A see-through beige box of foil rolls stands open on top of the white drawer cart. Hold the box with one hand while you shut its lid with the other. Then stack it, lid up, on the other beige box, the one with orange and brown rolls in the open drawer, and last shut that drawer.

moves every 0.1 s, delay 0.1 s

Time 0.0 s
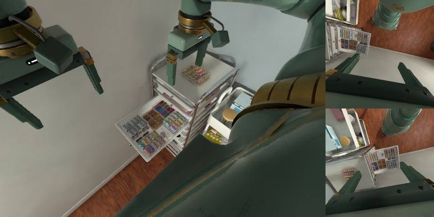C554 R516572336500600501427500431110e588528335 L456559294500600500427500432110e409495238

hold
R500501500 L500501499
R500505500e499508501 L500505500e499506501
R500511500e499516502 L500511500e498513502
R500516500e499523503 L500516500e497518503
R500520500e499525503 L499520500e496521503
R500524499e499527502 L500525500e495524504
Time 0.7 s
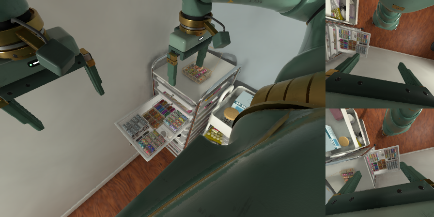C554 R517573336500600500427500431110e589532335 L456559293500600500427500432110e409498238

R500527500e499528502 L500527500e495526505
R500524500e499526503 L500523500e495524504
R500523500e498525503 L500523500e495523504
R500520500e498524503 L500520500e496521504
R500520500e498523502 L500520499e496521504
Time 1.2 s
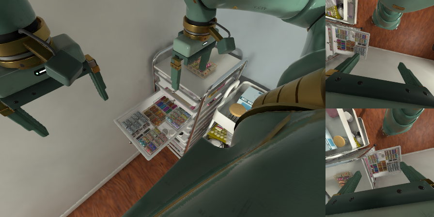C554 R519574333500600501427500431110e591534334 L459561290500600500427500432110e409499238

R500519499e498523502 L500519499e496521504
R500520499e498524503 L500521500e495522504
R500521500500500499500e498524503 L500521500499500499500e495523505
R500522500e499524502 L500522500e495523505
R500522500e499524502 L500522500500500500500e495523505
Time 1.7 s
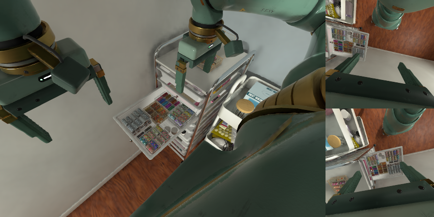C554 R522574330500600501427501431110e593535332 L462560287501600499427500432110e409499237

R500523499e500525501 L501523499e495523506
R500522499e500525501 L501522499e495523506
R500521500e500524501 L500521500e494523506
R500521500e500523501 L500521500e494523506
R500522500499500500500e499522502 L500520499e495522506
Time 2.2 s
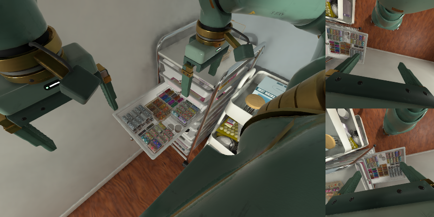C554 R526574326500600501427501431110e596536329 L465560283500600499427500432110e410499237

R498523501498500499500e497522504 L500520499e495521506
R497524503498500498500e494521506 L501519499e495520506
R497523503498500498500e494521506 L501518499e496520506
R498519502e495521505 L501514499e496518505
R499513501499500499500e496516504 L501509499e497513504
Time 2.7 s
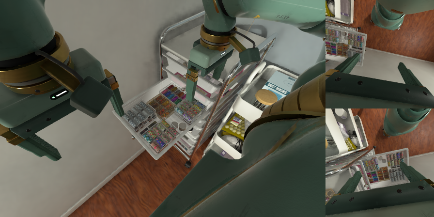C554 R528575323503600497427500431110e598536327 L469559279500600499427500432110e411498236

Re498508503 Le499506502
L501500499501500501500
hold
R500501500 L500501499500500500500
hold
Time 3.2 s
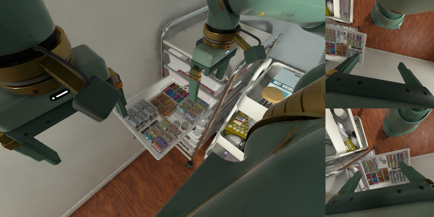C554 R529574323503600497427500431110e598534327 L471557278499600500427500432110e412496235

R500500500500500500462
R503497504 L501500501500499498500
R507493510501500501500 L503501502500497495500
R512486521502501502500 L505503505501493491500
R518479530503501502500 L507504507501489486500
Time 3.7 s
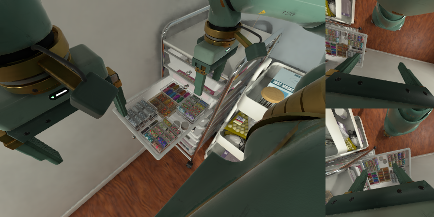C554 R531572326502600498427500431072e601535324 L471558279505600500429503430110e410499235

R521475535503501502500 L508505508501488484500
R521475536503500502500 L507505509501488484500
R522475538503500502500e507496492 L508504509501487483500e490515499
R525475542504501502500e506492493 L509504510502486481500e481532495
R528476546504501503500e504492494 L509504511502485480500
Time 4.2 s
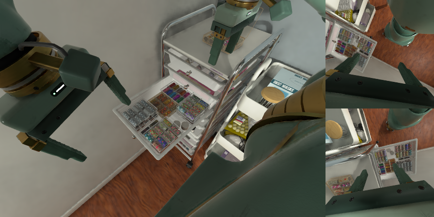C554 R542559345497600502427499432072e606534319 L476560284533594506451522416110e400513233

R529481549504501503500e502493496 L508505512502485479500
R530484551505501503500e501493498 L509504513502485480500
R531487551506501503500e498493501 L509504512502484480500
R529490547505501503500 L508503512502484479500
R524493540504501502500 L507504513502484478500
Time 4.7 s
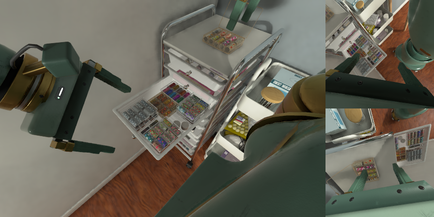C554 R558550371490599509425499433072e605531319 L480562290562576523489537408110e393534229

R516495529504501501500 L507503513502485480500
R509497516 L507502511501486482500
R505498507 L506502510501488484500
R501499502501500500500 L504501507502492488500
R500499501 L502501504501495493500
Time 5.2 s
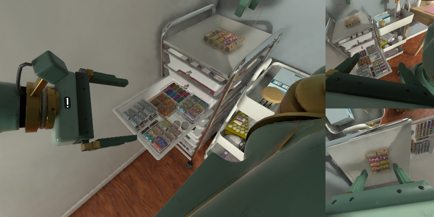C554 R565548382489599513425500434072e604531322 L484563296575552541524536410110e391550224

hold
hold
R500507499499500499500 L501500501501499498500
R500516499497500497500 L502501502501497495500
R500528500494500495500 L502501505501494492500
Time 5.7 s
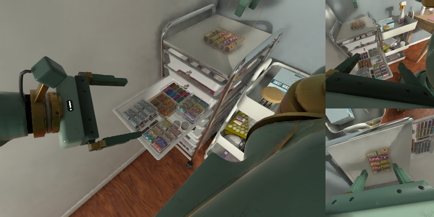C554 R565550382490599512425500434072e604531322 L485563297577546545530535412110e391553223

R500537500492500493500 L503501507501491489500
R501538500493500494500 L503502509501490487500
R501535500495500495500 L503502509501489486500
R501527500 L503501508501489486500
R500518499499500499500 L504501508501489486500
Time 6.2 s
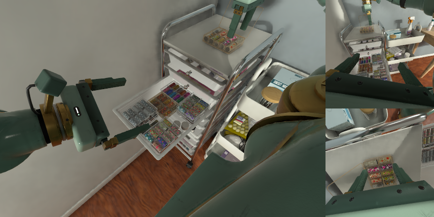C554 R565568382500600500425500434072e603533323 L486564302576529558552527419110e394566220

R501511499 L504502508501489486500
R500507499 L503502509502489486500
R500503500 L503502508502490486500
L502502508501490486500
R500502500 L502502508501490487500
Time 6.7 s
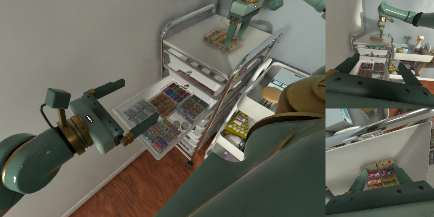C554 R565573382500600500425500434072e603533322 L488565306569508572571512431110e406587215

L502502508501490488500
L501502506501492491500
L501501504500495494500
L501500502500497497500
L500500501
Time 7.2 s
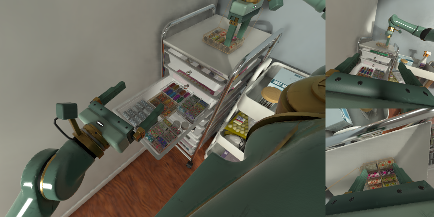C554 R565573382500600500425499434072e603533322 L488565310559497581581500441110e419599212

hold
hold
R500502499500499499500
R499501499500497499500
R498501499500493500500
R497501499501490500500
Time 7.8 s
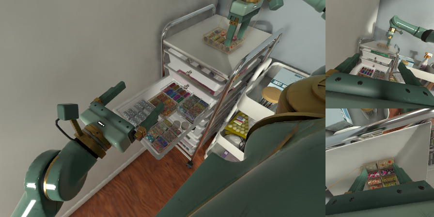C554 R565573382500600499427499432072e603533322 L488565310558497581582499442110e419599211

R497502498501486499500
R496501498500483499500
R495501498500482500500
R495502498500481500500
R494502497500481499500
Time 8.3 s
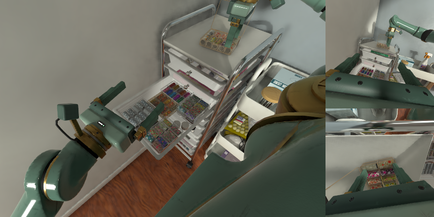C554 R562573381499600500448500414072e603533323 L488565310558497581582499442110e419599211

R493501496500480499500
R491501496500480500500
R490501496500481500500
R489501496500481500500
R489501496500481500500
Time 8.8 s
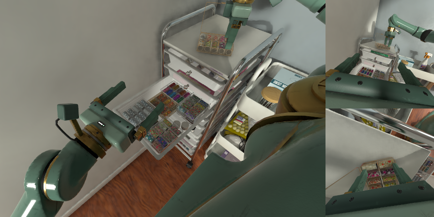C554 R558573380500600500481500402072e602533324 L488565310558497581582500442110e419599211

R489501495500481500500
R488501495500481500500
R486501494500480500500
R486501494500481500500
R486501494500481500500
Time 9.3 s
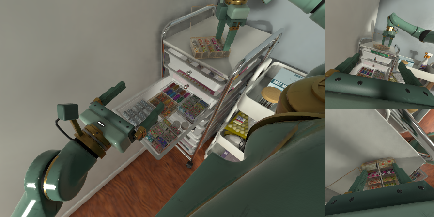C554 R552573377500600500516500401072e600534326 L488565310558497581582499442110e419599211

R485501494500481500500
R484501494500481500500
R484502494500480500500
R484501494500481500500
R483501493499481500500
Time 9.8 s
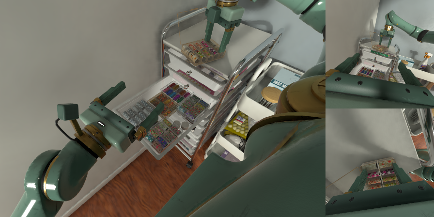C554 R544573374500600500549500413072e597535329 L488565310558497581582500442110e419599212

R482501493499481501500
R481502492500480501500
R483501493500482500500
R485501494500484500500
R488501495500488500500
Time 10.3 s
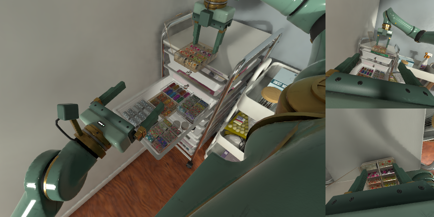C554 R535573371500600500575500433072e593537332 L488565310558497581582500442110e419599212

R492501496500492500500
R495502498500495500500
hold
hold
hold
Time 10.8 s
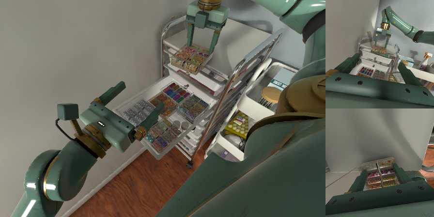C554 R532573370500600501581500442072e591538333 L488565310558497581582500442110e419599212

hold
hold
hold
hold
hold
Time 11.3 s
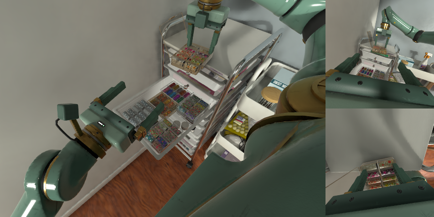C554 R532573370500600500581500442072e591538333 L488565310558497581582500442110e419599212

hold
hold
hold
hold
hold
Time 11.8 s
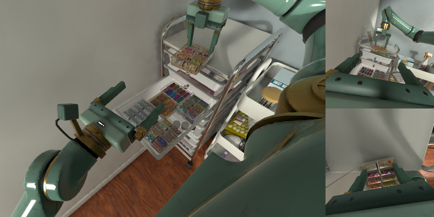C554 R532573370500600500581500442072e591538333 L488565310558497581582500442110e419599212

hold
hold
hold
hold
hold
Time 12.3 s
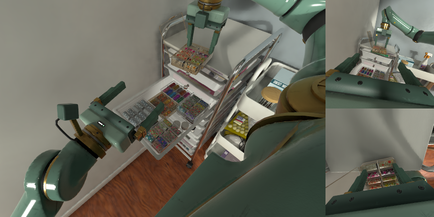C554 R532573370500600500581500442072e591538333 L488565310558497581582500442110e419599212

hold
L502501503
L505502507
L510503513499501500500
L513504518
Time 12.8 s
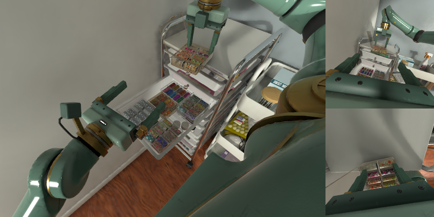C554 R532573370500600500581500442072e591538333 L489566312558497581581499442110e421599214

L516505523499500501500
L517506525e515496523
L519506526499500501500
L518506526498500501500
L519507526498500501500
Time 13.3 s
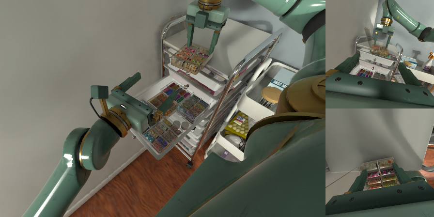C554 R532573370500600500581500442072e591538333 L499569325559499581581499441110e429597226

L518507527
L518506527499500501500
L518506526499500502500
L517506524
L515505521499499501500
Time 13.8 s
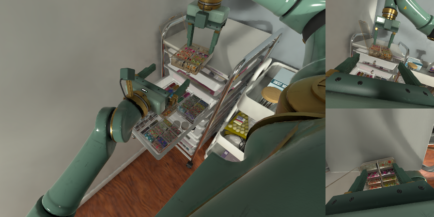C554 R532573370500600500581500442072e591538333 L509572339559502581581500441110e439592238

L510504516
L507502511499500500500
L503501505499500500500
L501500502
hold
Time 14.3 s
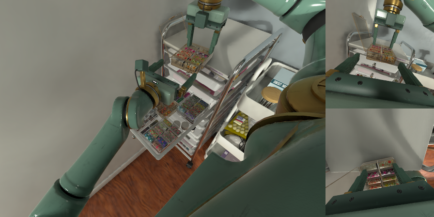C554 R532573370500600500581500442072e591538333 L513574345559503581581499441110e443590241

hold
L500500500
hold
hold
hold
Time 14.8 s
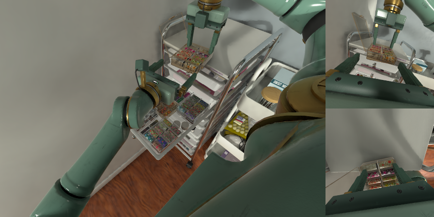C554 R532573370500600500581500442072e591538333 L513574345559503581581499441110e443590241

hold
hold
hold
hold
hold
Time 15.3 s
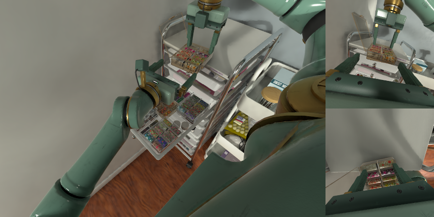C554 R532573370500600500581500442072e591538333 L513574345559503581581499441110e443590241

hold
hold
hold
hold
hold
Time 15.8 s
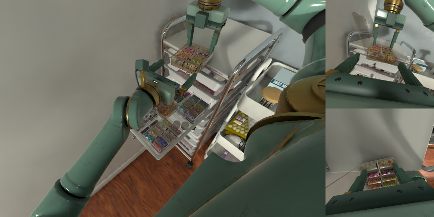C554 R532573370500600500581500442072e591538333 L513574345559503581581499441110e443590241

hold
hold
hold
hold
hold
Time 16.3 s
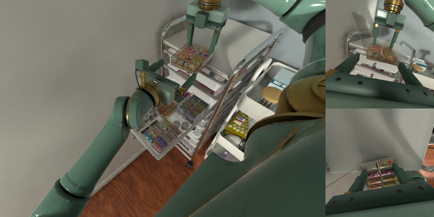C554 R532573370500600500581500442072e591538333 L513574345559503581581499441110e443590241

hold
hold
hold
hold
hold
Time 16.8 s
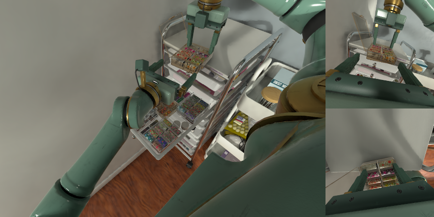C554 R532573370500600500581500442072e591538333 L513574345559503581581499441110e443590241

hold
hold
hold
hold
hold
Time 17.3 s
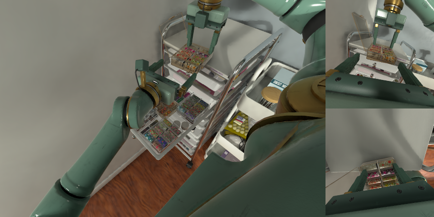C554 R532573370500600500581500442072e591538333 L513574345559503581581499441110e443590241

hold
hold
hold
hold
hold
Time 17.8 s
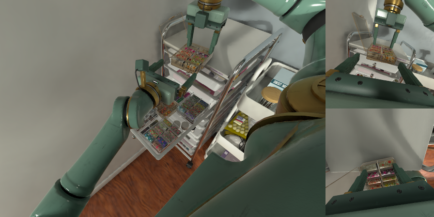C554 R532573370500600500581500442072e591538333 L513574345559503581581499441110e443590241

hold
hold
hold
hold
hold
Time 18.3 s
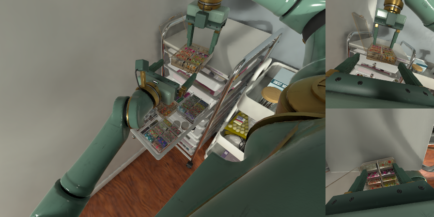C554 R532573370500600500581500442072e591538333 L513574345559503581581499441110e443590241

hold
hold
hold
hold
hold
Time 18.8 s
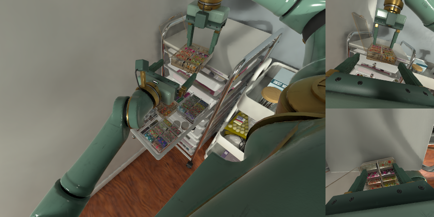C554 R532573370500600500581500442072e591538333 L513574345559503581581499441110e443590241

hold
hold
hold
hold
hold
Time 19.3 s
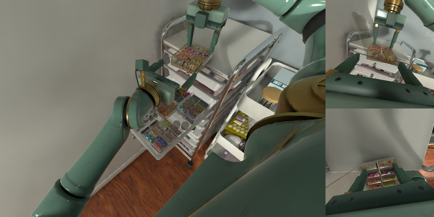C554 R532573370500600500581500442072e591538333 L513574345559503581581499441110e443590241

hold
hold
hold
hold
hold
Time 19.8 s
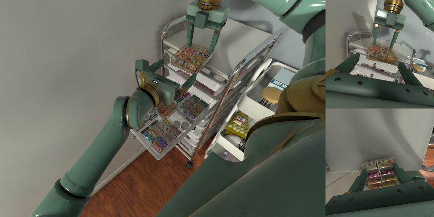C554 R532573370500600500581500442072e591538333 L513574345559503581581499441110e443590241

hold
hold
hold
hold
hold
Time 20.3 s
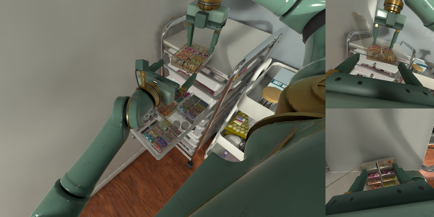C554 R532573370500600500581500442072e591538333 L513574345559503581581499441110e443590241

hold
hold
hold
hold
hold
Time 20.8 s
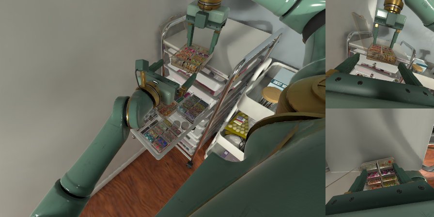C554 R532573370500600500581500442072e591538333 L513574345559503581581499441110e443590241

hold
hold
hold
hold
hold
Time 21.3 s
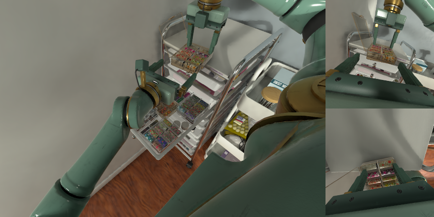C554 R532573370500600500581500442072e591538333 L513574345559503581581499441110e443590241

hold
hold
hold
hold
hold
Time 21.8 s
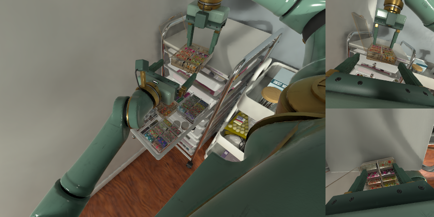C554 R532573370500600500581500442072e591538333 L513574345559503581581499441110e443590241

hold
hold
hold
hold
hold
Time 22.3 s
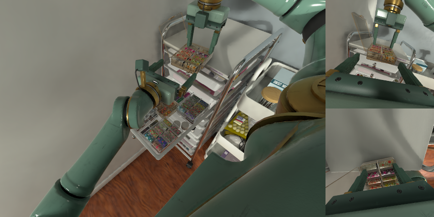C554 R532573370500600500581500442072e591538333 L513574345559503581581499441110e443590241

hold
hold
hold
hold
hold
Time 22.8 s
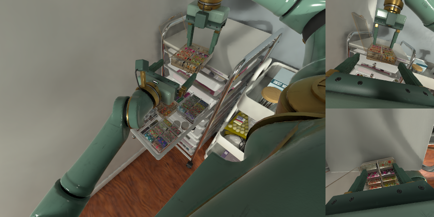C554 R532573370500600500581500442072e591538333 L513574345559503581581499441110e443590241

hold
hold
hold
hold
hold
